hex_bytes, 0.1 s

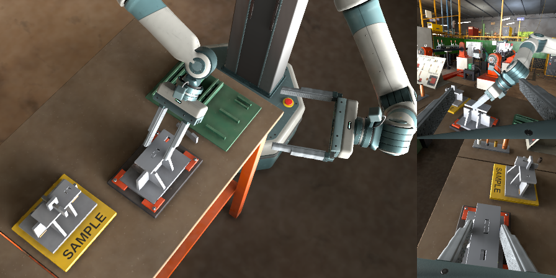R -31 1343 697, -39 75 -54, -82 -1 58, 54. L 255 1131 677, -98 7 19, 17 -19 97, 128. Camera 1477, 7 88 48, 100 -8 0

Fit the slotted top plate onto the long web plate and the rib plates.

7AF7FD857800800800A878008007FF800800800000
